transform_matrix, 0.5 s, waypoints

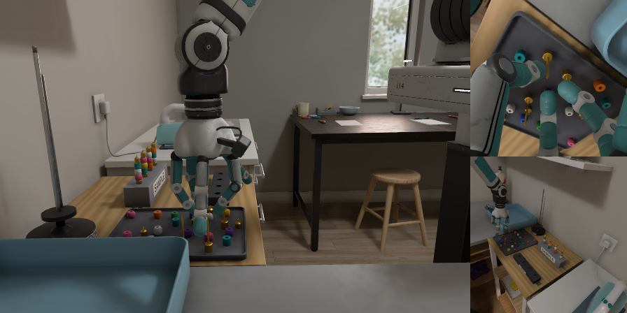R 600 111 91, 0 0 -100, 89 -45 0, 20, tips 0 -18 147, 113 -37 129, 10 15 146, -11 15 147, -113 -37 129. Base. Camera 632 669 313, -14 -96 -24, -99 15 -2
matrix: 0.448 0.894 0.001 0.600 0.894 -0.448 -0.001 0.111 -0.001 0.001 -1.000 0.091; gripper: 0.020; thumb: 0.000 -0.018 0.147; index: 0.113 -0.037 0.129; middle: 0.010 0.015 0.146; ring: -0.011 0.015 0.147; little: -0.113 -0.037 0.129
base: 0.000 0.000 0.000

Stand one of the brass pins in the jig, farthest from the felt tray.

matrix: 0.447 0.894 -0.001 0.602 0.894 -0.447 -0.001 0.106 -0.002 0.000 -1.000 0.027; gripper: 0.021; thumb: 0.000 -0.017 0.147; index: 0.113 -0.036 0.129; middle: 0.011 0.015 0.146; ring: -0.010 0.014 0.147; little: -0.113 -0.036 0.129
